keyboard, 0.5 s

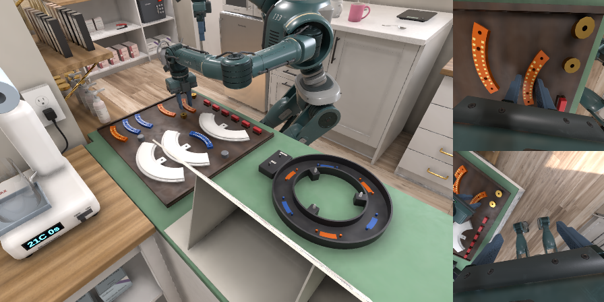R -118 325 1148, 0 100 0, -4 0 100, 110. L -198 536 928, 0 100 1, 86 0 51, 30. Base. Camera 559, -3 65 76, 100 5 0

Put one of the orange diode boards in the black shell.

L> d1 w1 x20
